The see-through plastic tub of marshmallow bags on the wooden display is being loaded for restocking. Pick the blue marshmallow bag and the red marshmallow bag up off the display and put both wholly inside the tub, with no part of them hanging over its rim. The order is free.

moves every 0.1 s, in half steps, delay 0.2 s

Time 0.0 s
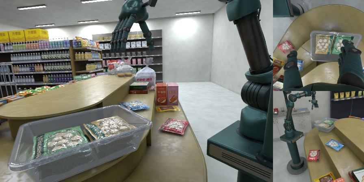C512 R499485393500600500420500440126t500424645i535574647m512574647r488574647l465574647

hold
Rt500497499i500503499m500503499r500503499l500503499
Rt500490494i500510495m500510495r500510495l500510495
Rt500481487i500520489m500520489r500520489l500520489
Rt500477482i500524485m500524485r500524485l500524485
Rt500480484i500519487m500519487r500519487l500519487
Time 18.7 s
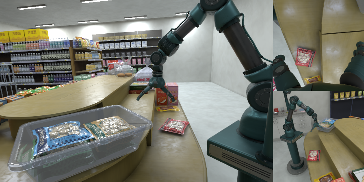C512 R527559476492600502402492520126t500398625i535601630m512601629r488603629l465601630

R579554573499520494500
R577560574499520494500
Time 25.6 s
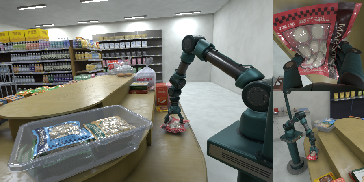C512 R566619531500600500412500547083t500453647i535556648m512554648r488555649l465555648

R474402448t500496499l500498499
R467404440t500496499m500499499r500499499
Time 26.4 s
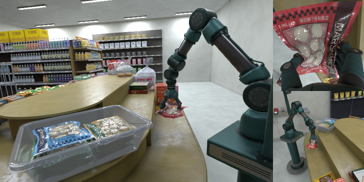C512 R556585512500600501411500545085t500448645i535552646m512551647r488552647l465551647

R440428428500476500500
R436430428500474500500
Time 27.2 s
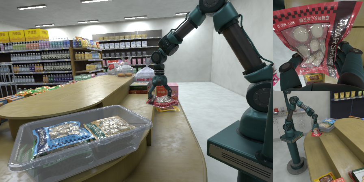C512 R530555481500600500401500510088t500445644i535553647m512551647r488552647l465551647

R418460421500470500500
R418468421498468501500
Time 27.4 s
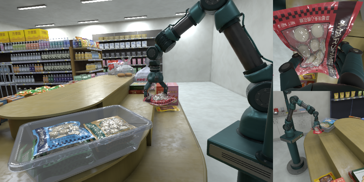C512 R523550473500600500400500499088t500445644i535553647m512551647r488552647l465551647

R418476420498468501500
R415484419498470501500
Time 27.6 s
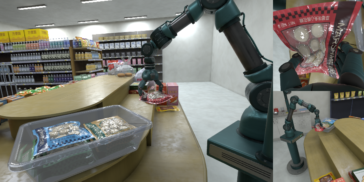C512 R515545466500600501401500489088t500445644i535553647m512551647r488552647l465551647

R413490420500472500500
R414496422500474500500
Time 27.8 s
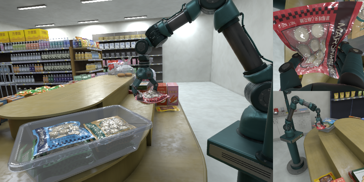C512 R509543460500600500402500480088t500445644i535553647m512551647r488552647l465551647

R415502419500474500500
R415510419498476501500
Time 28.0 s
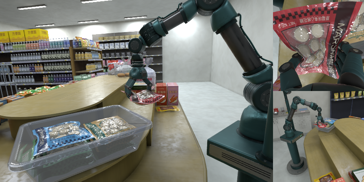C512 R498542449500600500405500468088t500445644i535553647m512551647r488552647l465551647

R413516420498476501500
R414524422498480501500
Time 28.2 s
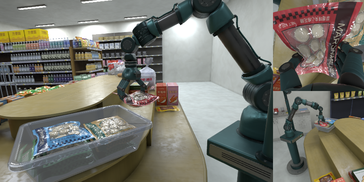C512 R490542442500600501408500460088t500445644i535553647m512551647r488552647l465551647

R416530421500486500500
R424540427500492500500
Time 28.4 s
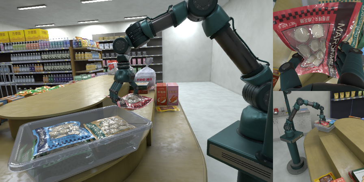C512 R481543433500600500412500453088t500445644i535553647m512551647r488552647l465551647

R432546437
R446552452
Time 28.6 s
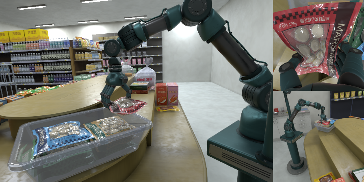C512 R473546426500600500415500448088t500445644i535553647m512551647r488552647l465551647

R460552465
R477548478
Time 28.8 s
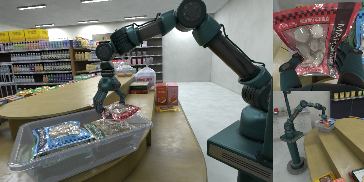C512 R466550419501600500416501446088t500445644i535553647m512551647r488552647l465551647

R488540491
R496528497t500502501
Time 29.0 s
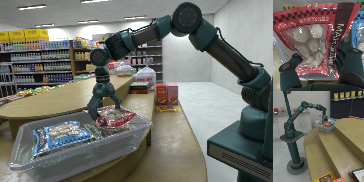C512 R462556415501600500416501446088t500445644i535553647m512551647r488552647l465551647

hold
R500502500
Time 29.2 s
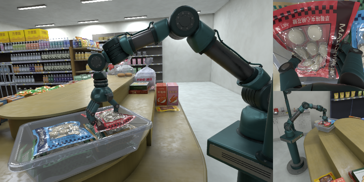C512 R460560414501600500416501447089t500444644i535553647m512551647r488552647l465551647

hold
hold
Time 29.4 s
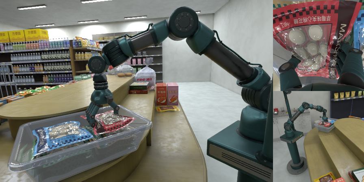C512 R460561414500600500416500446089t500444644i535553647m512551647r488552647l465551647

hold
hold
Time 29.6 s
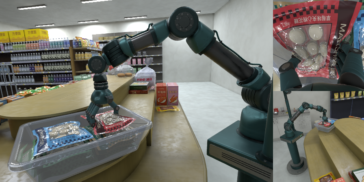C512 R460561414500600500416500446090t500443644i535553647m512551647r488552647l465551647

hold
hold
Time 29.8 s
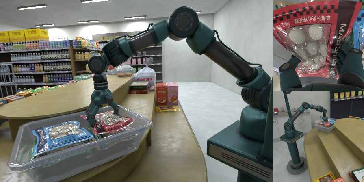C512 R460561414500600500416500446090t500443644i535553647m512551647r488552647l465551647

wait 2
R500502500t500503500l500499500
R500504500t500496501i500505500m500507500r500506500l500506500
R503504501t500482499i500516498m500521498r500518498l500518498
R504502503t500474496i500523496m500525496r500524496l500525496
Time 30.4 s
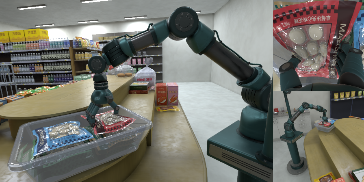C512 R460561414500600500416500446090t500443644i535553647m512551647r488552647l465551647

R505500504t500476493i500525494m500525494r500526493l500526493
R506500503t500483493i500520494m500515495r500516495l500519494
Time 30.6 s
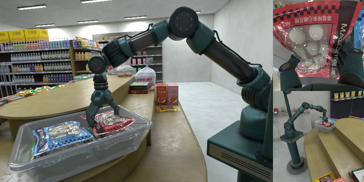C512 R461562414500600500416500446104t500437644i535560646m512559647r488559647l465559647

R506498503t500490495i500509497m500508497l500509497
R505496502t500495498i500502499l500502499
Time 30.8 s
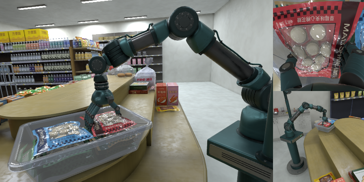C512 R461562414500600500416500446126t500422642i535576643m512576644r488576644l465576644

Rt500497499i500499500
R501496502
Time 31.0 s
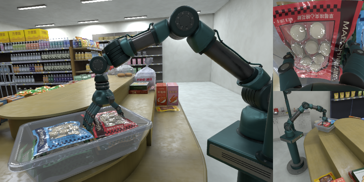C512 R462562414500600500416500446126t500416639i535586640m512583641r488583641l465585640

R503484501
R504464500
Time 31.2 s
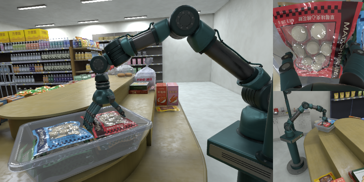C512 R462561414500600500416500446126t500414638i535585640m512584641r488584641l465585640

R509444500t500497497i500504497m500504497r500504497l500504497
R515430499t500500499i500501500m500501500r500501500l500501500
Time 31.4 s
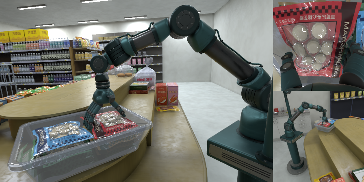C512 R462560415500600500416500446126t500413638i535584640m512584641r488584641l465584640

R529416498t500497498i500503498m500504498r500504498l500503498
R542410498t500493495i500505496m500506495r500506495l500505496
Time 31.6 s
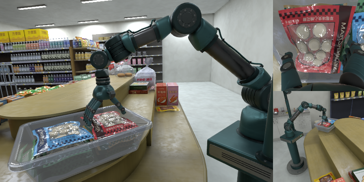C512 R463557415500600500416500446126t500413638i535585640m512584641r488584641l465585640

R557412496t500490492i500509493m500509493r500509493l500509493
R571420496t500488490i500512492m500512492r500512492l500512492
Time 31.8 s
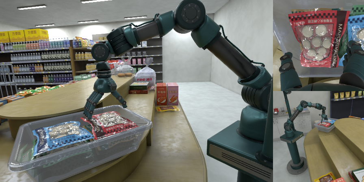C512 R465547414500600500416500446126t500412637i535587639m512586639r488586640l465587639

R574434494t500488490i500511493m500511493r500511493l500511493
R571444496
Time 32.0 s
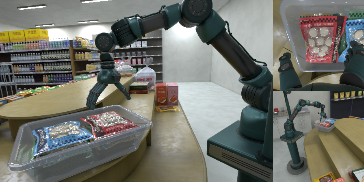C512 R469540414500600500416500446126t500410635i535589637m512589637r488589637l465589637

R561454494t500495495i500504497l500504497
R548464497m500502499r500502499
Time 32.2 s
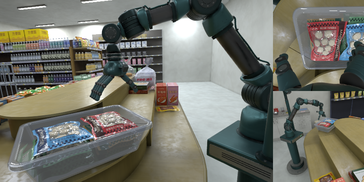C512 R478531414500600500416500446126t500402629i535598631m512599631r488599631l465599631

R526480497
R511492499
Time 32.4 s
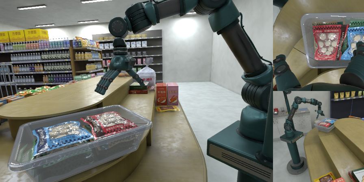C512 R484526413500600500416500446126t500398626i535601630m512601630r488601629l465601629

hold
hold
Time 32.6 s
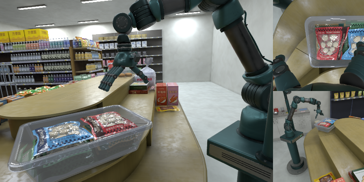C512 R488524413500600500416500446126t500398625i535601630m512602629r488603628l465601629

hold
hold
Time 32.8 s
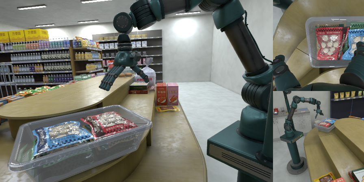C512 R488524413500600500416500446126t500398625i535601630m512603629r488603628l465601629

hold
hold
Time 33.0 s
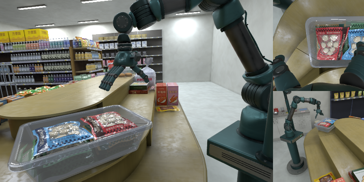C512 R488524413500600500416500446126t500397624i535601630m512602629r488603629l465601629

hold
hold
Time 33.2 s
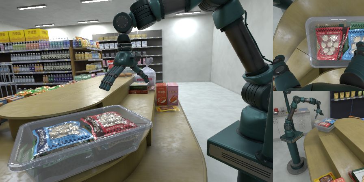C512 R488524413500600500416500446126t500397624i535601630m512602629r488603629l465601629

hold
hold
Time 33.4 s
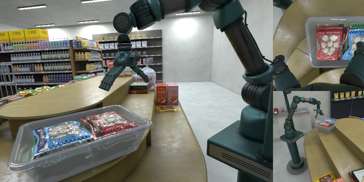C512 R488524413500600500416500446126t500397624i535601630m512602629r488603629l465601629

done
